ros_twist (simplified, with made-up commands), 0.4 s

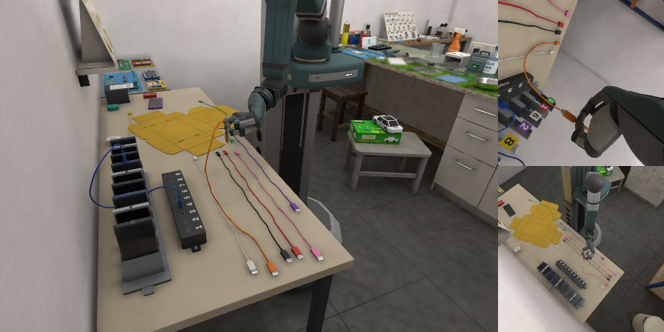R 396 -447 236, 5 -98 -17, 100 5 0, 0, tips 17 39 107, 19 52 109, 6 45 62. Base. Camera 1079 -651 556, -80 32 -51, 37 93 0

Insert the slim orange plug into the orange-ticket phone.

twist: {linear: {x: 0.000, y: -0.002, z: -0.001}, angular: {x: -0.01, y: -0.01, z: 0.00}}
gripper: {position: 0.000}
thumb: {thumb_x: 0.000, thumb_y: 0.000, thumb_z: 0.000}
index: {index_x: 0.000, index_y: 0.000, index_z: 0.000}
middle: {middle_x: 0.000, middle_y: 0.000, middle_z: 0.000}
cmd_vel: {linear: {x: -0.172, y: 0.004}, angular: {z: -0.143}}
